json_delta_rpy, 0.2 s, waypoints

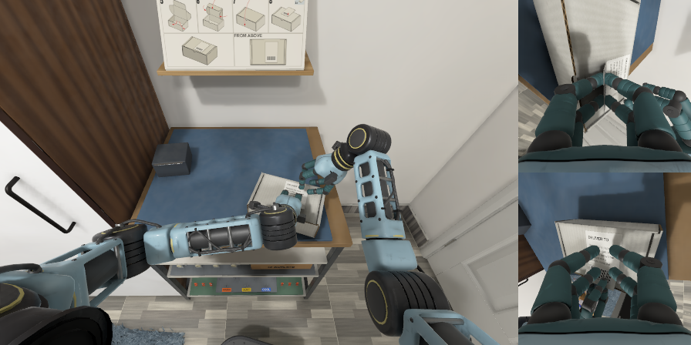R 563 -23 140, 7 46 -89, -6 -88 -46, 12, tips 18 -14 131, 19 14 131, -19 14 131, -19 -14 131. L 495 18 113, 73 -7 -68, 68 -6 73, 0, tips 19 5 130, 19 -5 130, -19 -4 131, -19 5 130. Base. Head 14 48. Camera 130 20 647, 65 16 -74, 24 -97 0

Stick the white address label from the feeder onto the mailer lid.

{"right": {"position": {"x": 2.0, "y": 26.4, "z": -10.7}, "rotation": {"roll": 0.3, "pitch": -0.2, "yaw": -0.1}, "thumb": {"thumb_x": 0.0, "thumb_y": 0.1, "thumb_z": 0.0}, "index": {"index_x": 0.0, "index_y": -0.1, "index_z": 0.0}, "ring": {"ring_x": 0.0, "ring_y": 0.1, "ring_z": 0.0}}, "left": {"position": {"x": 0.0, "y": -0.3, "z": -0.1}, "thumb": {"thumb_x": 0.0, "thumb_y": -25.1, "thumb_z": -16.0}, "index": {"index_x": 0.0, "index_y": 36.9, "index_z": -33.8}, "middle": {"middle_x": 0.0, "middle_y": 40.0, "middle_z": -35.9}, "ring": {"ring_x": 0.0, "ring_y": -37.8, "ring_z": -33.2}}}
